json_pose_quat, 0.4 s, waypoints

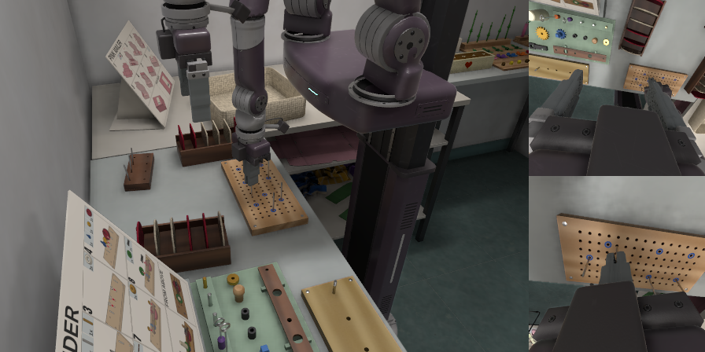R 275 6 95, -1 -1 -100, 33 -94 0, 3. L 428 196 420, 0 0 -100, 0 -100 0, 94. Base. Camera 525 837 718, -26 -77 -58, -95 32 1
{"right": {"position": [0.275, 0.006, 0.095], "rotation": [0.003, 0.986, 0.167, -0.003], "gripper": 0.003}, "left": {"position": [0.428, 0.196, 0.420], "rotation": [0.001, -1.000, 0.000, 0.000], "gripper": 0.094}, "base": [0.000, 0.000, 0.000]}

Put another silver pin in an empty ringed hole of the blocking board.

{"right": {"position": [0.266, 0.021, 0.087], "rotation": [-0.001, 0.986, 0.167, -0.005], "gripper": 0.000}, "left": {"position": [0.429, 0.196, 0.420], "rotation": [0.001, -1.000, 0.000, -0.001]}, "base": [0.001, 0.000, 0.000]}
